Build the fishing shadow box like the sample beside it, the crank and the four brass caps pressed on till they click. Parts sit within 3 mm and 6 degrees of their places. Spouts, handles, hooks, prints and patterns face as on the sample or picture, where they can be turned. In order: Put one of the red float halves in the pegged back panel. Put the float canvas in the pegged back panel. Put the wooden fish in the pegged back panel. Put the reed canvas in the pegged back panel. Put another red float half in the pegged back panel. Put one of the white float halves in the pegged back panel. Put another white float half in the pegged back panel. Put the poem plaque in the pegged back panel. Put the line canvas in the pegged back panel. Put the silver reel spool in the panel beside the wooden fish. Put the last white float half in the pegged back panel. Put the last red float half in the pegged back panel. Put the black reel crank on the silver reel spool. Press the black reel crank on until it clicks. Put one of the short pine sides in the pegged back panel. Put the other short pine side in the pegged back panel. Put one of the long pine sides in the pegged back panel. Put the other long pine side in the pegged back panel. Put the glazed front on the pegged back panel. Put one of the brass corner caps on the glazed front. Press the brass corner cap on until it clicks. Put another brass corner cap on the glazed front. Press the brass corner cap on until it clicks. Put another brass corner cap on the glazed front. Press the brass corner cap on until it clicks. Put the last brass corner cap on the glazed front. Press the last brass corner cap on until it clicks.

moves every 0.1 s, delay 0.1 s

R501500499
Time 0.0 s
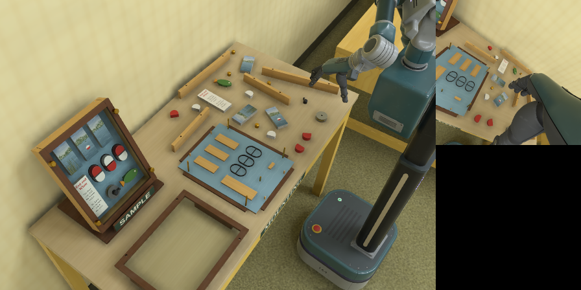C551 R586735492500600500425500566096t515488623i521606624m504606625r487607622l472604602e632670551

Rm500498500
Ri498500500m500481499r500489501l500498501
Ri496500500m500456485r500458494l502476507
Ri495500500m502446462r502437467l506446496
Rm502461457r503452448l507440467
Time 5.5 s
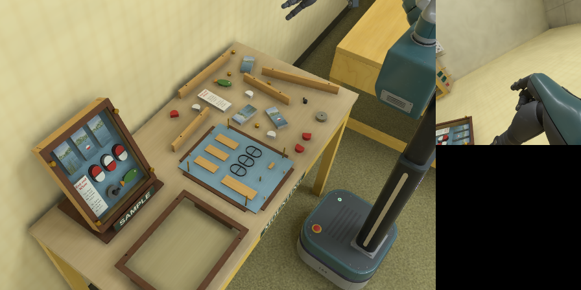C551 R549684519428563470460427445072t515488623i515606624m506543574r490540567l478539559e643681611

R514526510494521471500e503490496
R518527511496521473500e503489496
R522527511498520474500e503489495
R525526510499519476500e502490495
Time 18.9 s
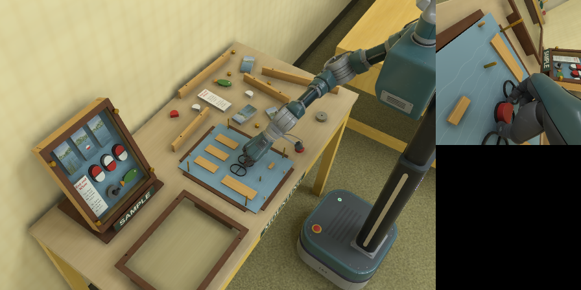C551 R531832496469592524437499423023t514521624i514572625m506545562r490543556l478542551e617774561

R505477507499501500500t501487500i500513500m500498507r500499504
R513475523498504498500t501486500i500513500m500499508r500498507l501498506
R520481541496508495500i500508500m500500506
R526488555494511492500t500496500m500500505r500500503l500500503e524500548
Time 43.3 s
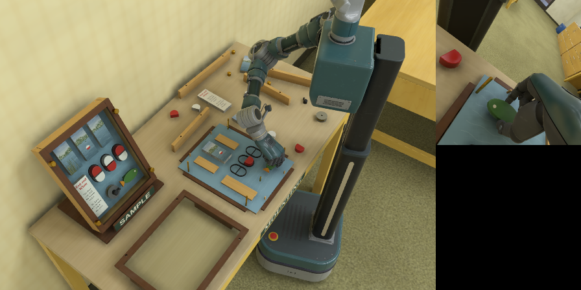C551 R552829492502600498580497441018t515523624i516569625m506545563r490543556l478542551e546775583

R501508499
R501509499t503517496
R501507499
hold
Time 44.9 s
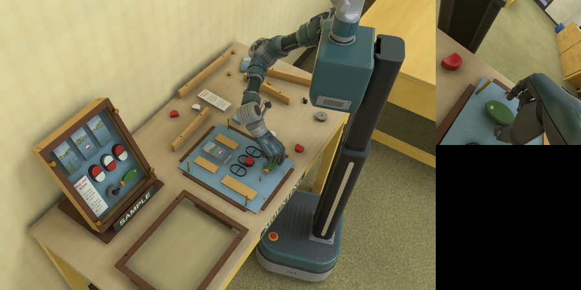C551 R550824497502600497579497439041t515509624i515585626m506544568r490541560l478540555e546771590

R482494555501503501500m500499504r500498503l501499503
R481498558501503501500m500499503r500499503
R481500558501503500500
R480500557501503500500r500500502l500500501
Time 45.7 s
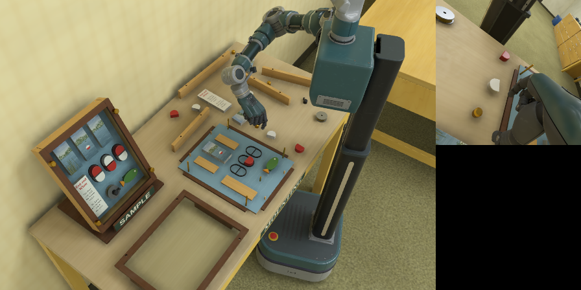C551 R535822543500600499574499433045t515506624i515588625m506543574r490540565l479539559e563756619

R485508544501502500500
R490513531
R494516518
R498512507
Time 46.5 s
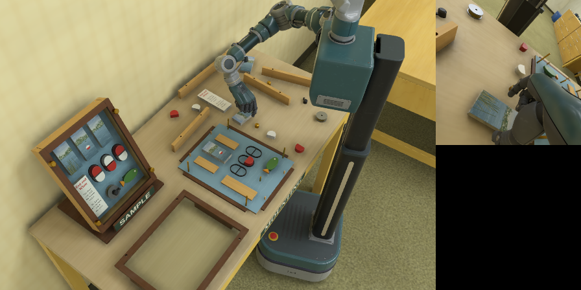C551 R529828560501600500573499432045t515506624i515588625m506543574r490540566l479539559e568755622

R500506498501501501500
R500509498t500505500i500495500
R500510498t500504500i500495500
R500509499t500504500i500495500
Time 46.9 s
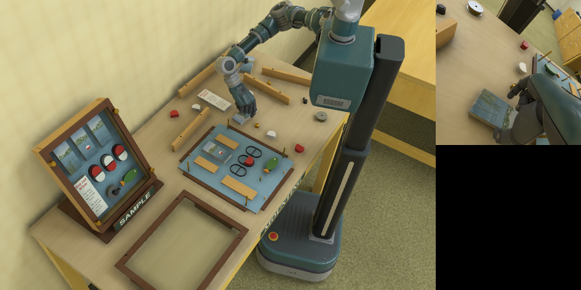C551 R529831560500600501572501431037t515511624i515582625m506543574r490540566l479539559e567756621

R501507499t500503500i500495500
Rt500504500i500495500
R501502498t500504500i500495500
Rt500503500i500497500
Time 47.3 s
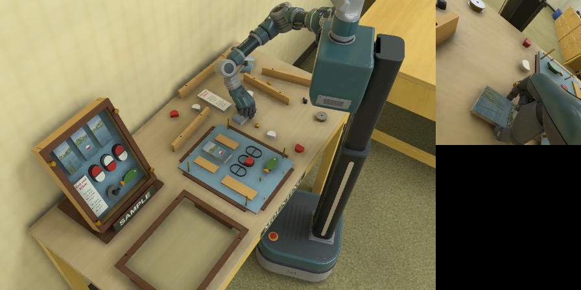C551 R529833560500600501573501431031t515514624i515576626m506543574r490540566l479539559e567757620

Rt501509499i501491498m500500498r500500498l500500498
Rt501516498i501485497m500500497r500500497l501500497
Rt501517497i501484497m500500497r500500497
Rt501519497i502483497m500500497r500500497l501501497
R501495499m500500497r500500497
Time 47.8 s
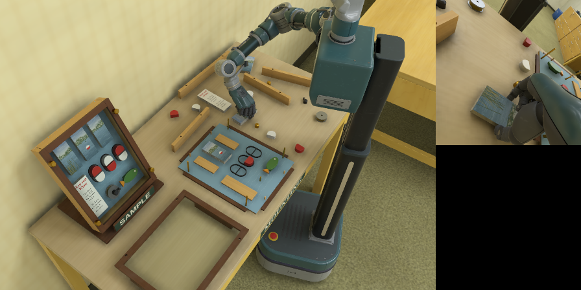C551 R529833560500600501573501431029t515516624i515575625m506543571r490540563l479539557e567757620

R501486499m500500497r500500497l500500498
R499474497500502500500i502482496m500500497r500500497l500500498e500487507
R497464494500507500500
R492458486500514500500m500500497r500501498l500501498
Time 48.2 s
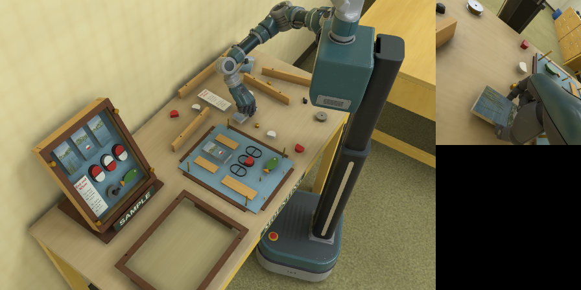C551 R529826559500600500571500430028t515516624i516575625m506543567r491540559l479540554e567753622

R486457473500520500500
R478464460500525500500
R472477450500528500500m500501498r499501499l500501499
R469489446500530500500e476506483
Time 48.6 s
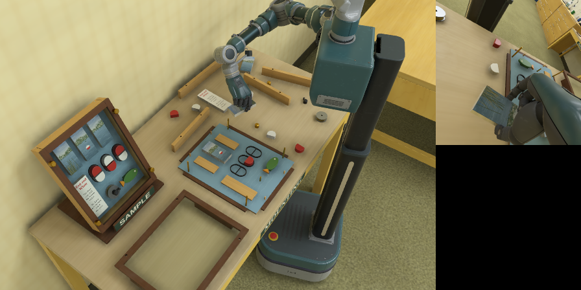C551 R522811548500600501548501412029t515516624i516575625m506543564r491541558l479541552e563752621

R469496446500532500500e476508481
R470499446500532500500m500501499r500501499e477509479
R470500446499532501500e476511475
R469500446500532501500
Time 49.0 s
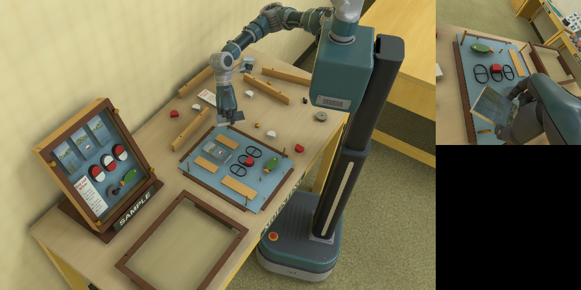C551 R509809527501600501508501400029t515516624i516575625m506545562r490542557l478541551e552755612

R469501445500532501500
R469505445500531501500
R469513446500529501500
R474523454500525501500
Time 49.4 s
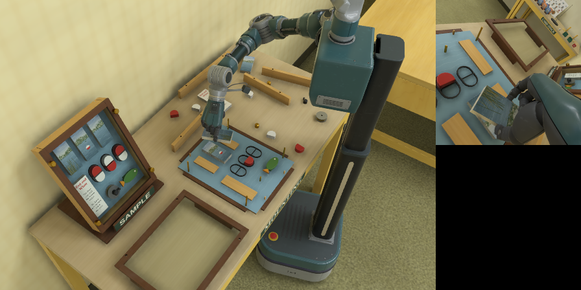C551 R496811506501600500466501406029t515516624i516575625m506545562r490542556l478541551e542761596

R481533465500520501500
R489536479500515501500
R495533490500509501500
R499524497
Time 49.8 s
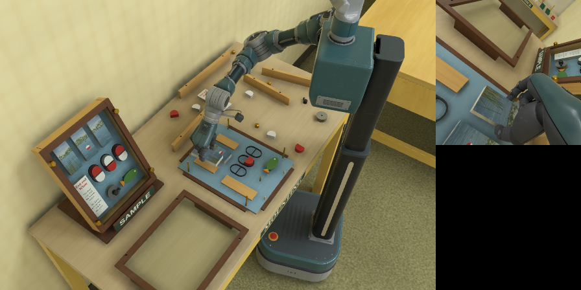C551 R489822493501600500443501418029t515516624i516575625m506545562r490542556l478541551e542770585

hold
hold
hold
hold
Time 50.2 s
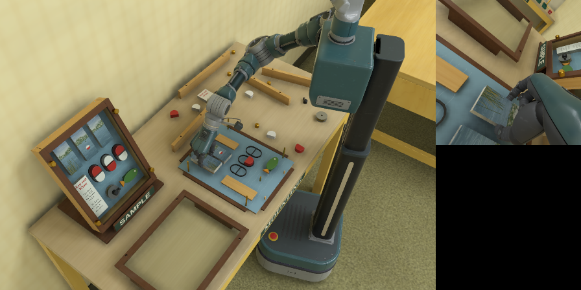C551 R489827493501600500442500419029t515516624i516575625m506545562r490542556l478541551e542771584

hold
R500502499501501500500
R500505499501501501500
R500508499
R500510500
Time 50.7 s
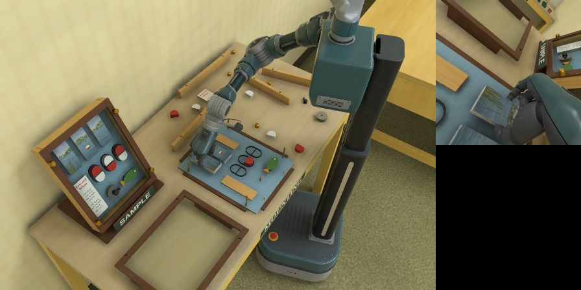C551 R489829493500600501441501419029t515516624i516575625m506545562r490542556l478541551e543772583

R500509500
R501508499
R501508499
R501509499
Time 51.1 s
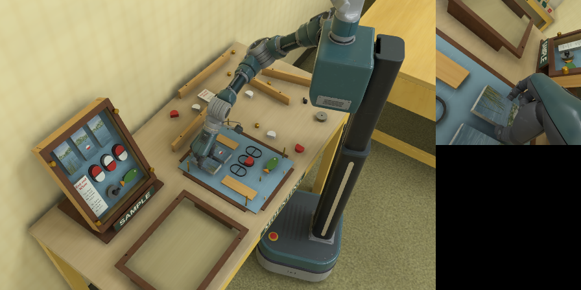C551 R488831493500600500441500419029t515515624i516575625m506545562r490542556l478541551e544773583

R501509499
R501508500
hold
Rt502519497i501484497r500501499
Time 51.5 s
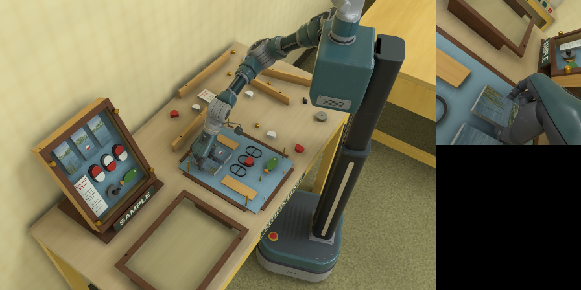C551 R488832493500600500441500419030t515515624i515574625m506545562r490543556l478541551e544773583

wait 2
R501505500t501509499i501492499
R501504500t501500500i501500500
R501502500t500499500i500501500
R501501499t500499500i500502500
R501500499t500498500i500502500
R501498499t500498500i500503500
R501488500t500495500i500508500m500499504r500500503l500500502
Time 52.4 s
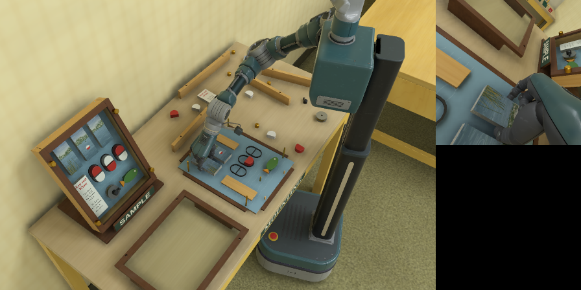C551 R488832493500600501441500419034t515512624i515577625m506545562r490543556l478541551e544773583

R499477502t500497500i500508500m500498507r500498506l500499503
R494469511500504501500i500505500m500499508r500499504l501498506
R488468523500507500500m500500506r500498505e497484519
R481474537500511500500m500500505r500499505l500500503e501484524
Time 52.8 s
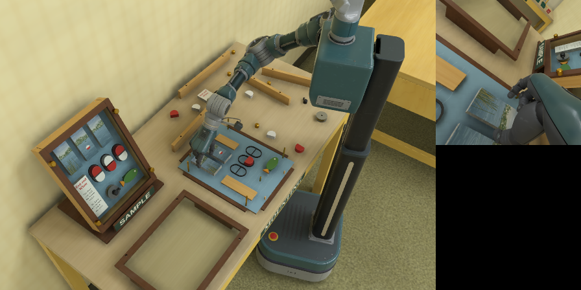C551 R487823496499600501438500421040t515509624i515585625m506543570r490542561l479540556e543769587

R476484546500513500500r500498503l500500502e505486526
R474493551500515500500r500500502
R473497552500517500500
R473499553500518500500l500500501
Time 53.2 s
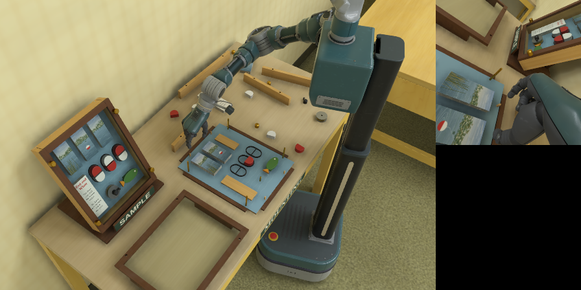C551 R477817515500600500425500434040t515509624i515585625m506543574r490540565l479540559e546765597

R473500552501518500500
R473499552501517500500
R472500552500517500500
R473502553500516500500
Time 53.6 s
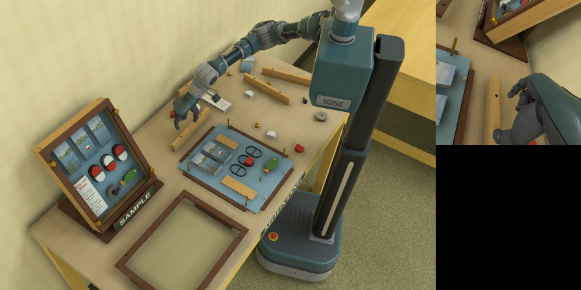C551 R466817536500600501411500454040t515509624i515585625m506543574r490540566l478540559e549763603

R474505551500515500500
R477510545501513501500
R481516536500510501500e499499500
R488521522500506500500
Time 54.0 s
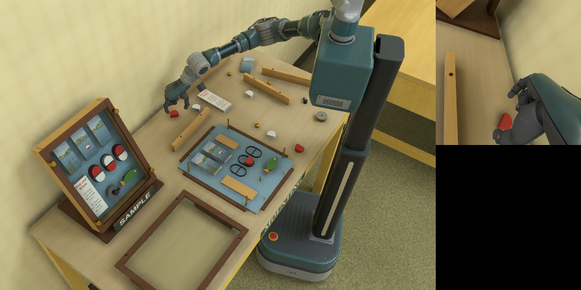C551 R456820556500600500404500472040t515509624i515585625m506543574r490540566l478540559e550762604

R494520511
R499515502501501500500
hold
hold
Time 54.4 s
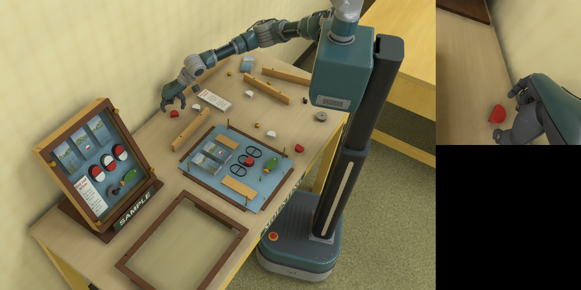C551 R453827561500600500403500476040t515509624i515585625m506543574r490540566l478540559e550764603

hold
hold
R501503498500501500500t500503500i500496500
R501506498500502500500t500505500i500494500
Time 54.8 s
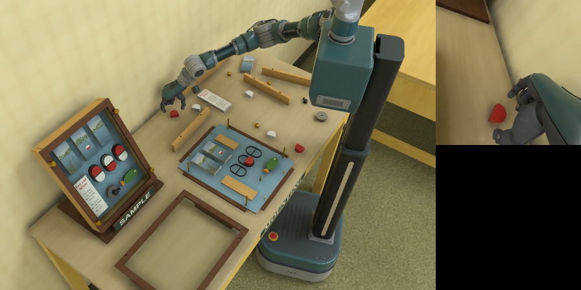C551 R453828561500600500403500477039t515509624i515584625m506543574r490540566l478540559e550764603

R501509498t500505500i499494500
R501509498t500504500i500495500
R501509498t500503500i500496500
R501506499t500503500i500495500
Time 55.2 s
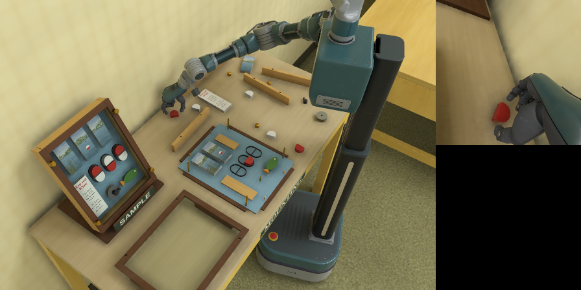C551 R454831561500600500402501478030t515515624i515577625m506543574r490540566l478540559e550766601

R501503499t500504500
R501502499t500504500i500496500
Rt500504500i500497500
Rt500504500i500496500
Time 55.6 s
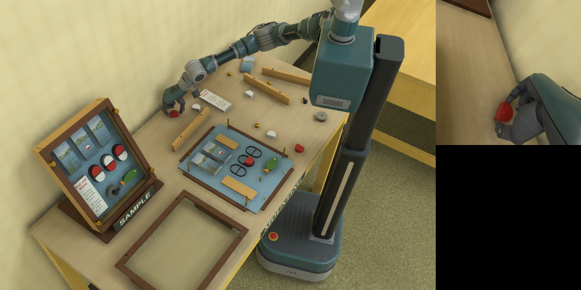C551 R454833561500600500402500478023t515519624i515572625m506543574r490540566l478540559e550766601

Rt500504500
Rt500504500i500497500
Rt500503500i500498500
Rt501509498i501492498m500500498r500500498l501500498
Rt501515496i502485496m500500497r500500497
R501494499t501516496i502484496m500500497l501500497
R501485499t501516496i502483496m500500497r500500497
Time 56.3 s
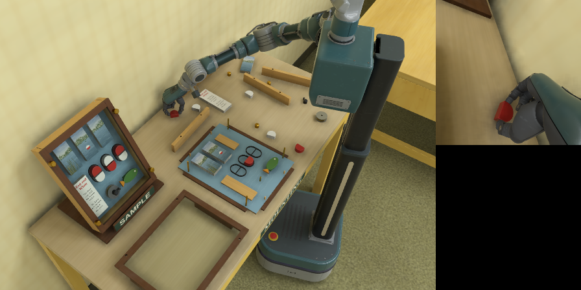C551 R454833561500600500402500478018t515524624i515569625m507543571r490540563l479540557e550766601

R504473495500499500500m500500497r500500497l500500498
R510463488500496500500t501513497i502486497m500500497r500500497l500500498
R520462477499493500500t500508498i501492498m500500497r500500497l500500498
R531469465499490500500t500506499i501493499m500500497l500501498e506492512
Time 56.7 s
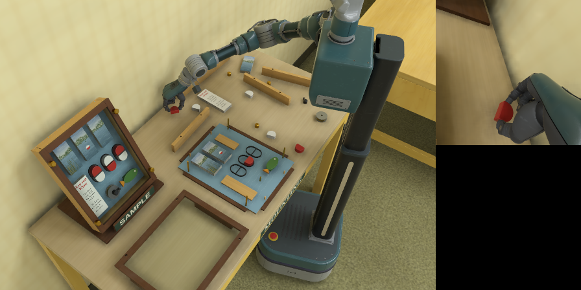C551 R456821558500600500403500475018t515523624i515569625m507543568r490540560l479540555e551762605

R540481454499487500500t501508499i501491498m500500497r500501498l500501498e506497508
R544490449500486499500t501511498i501490498l500501498
R545498448500485499500t501513497i501488497m500501498r499501498
R545499448499484499500t502514497i502486497l500501499
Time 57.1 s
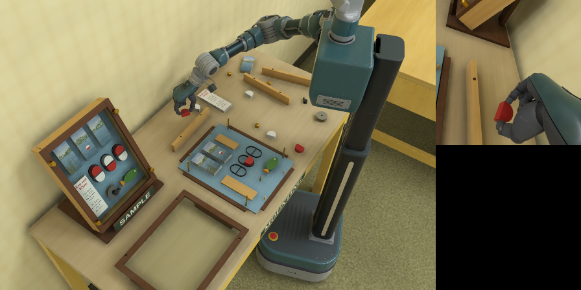C551 R471814540500600500409500459018t515523624i515569625m507544564r491541558l479541552e554763607

R545501448499484499500t501516497i502485496m500501499r499501499l500501499
R545499448499484499500t501510498i502490498m500501499
R545500448499484499500t500506499i501493499r500502499
R545500449499484499500e493508485
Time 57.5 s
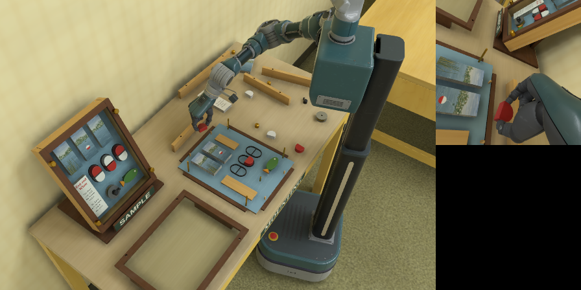C551 R489814520501600499420500440019t515523624i515569625m507545563r490542556l478542551e554767603

R545501449500485499500m500500501r500501500
R544502449500486499500t501507499i501493498
R542507451499487499500
R537514457499489499500
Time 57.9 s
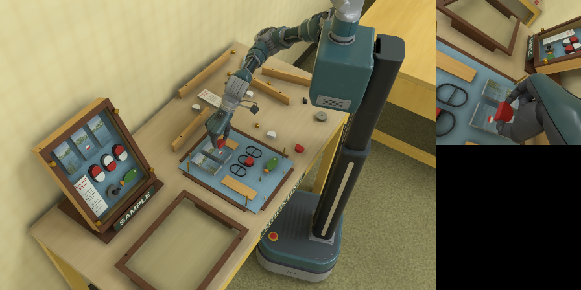C551 R507815500503600499434501425020t515522624i515569625m507545563r490543556l478542551e551772594

R528519468500493499500
R517523481500496500500
R507520491
hold
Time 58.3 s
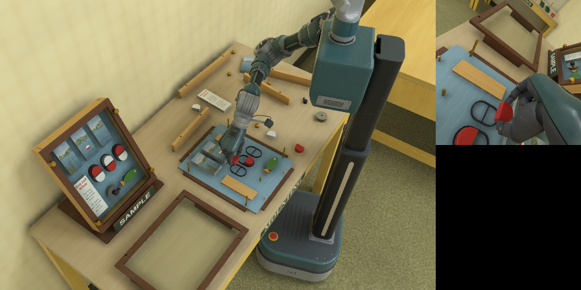C551 R516823489503600499442501419020t515522624i515569625m507545564r490543556l478542551e552778588

R501502499
hold
hold
R501501498502502503500
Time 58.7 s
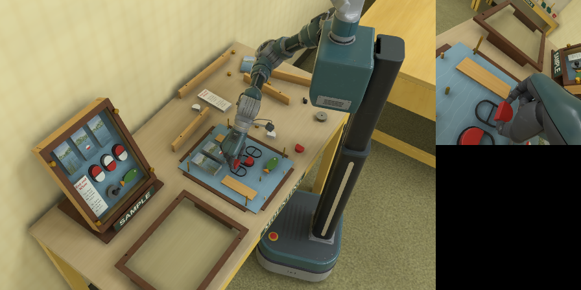C551 R517824488503600498442500419020t515522624i515569625m507545564r490543556l478542551e552778588

R502503498504503505500
R503507498504502505500
R502510499
R501512500
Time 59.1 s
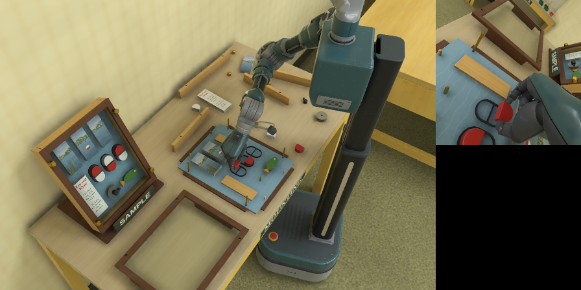C551 R517826488498600502439501420020t515522624i515569625m507545564r490543556l478542551e554780586

R500511500
R500510500
R501508499e499500500
R501508499
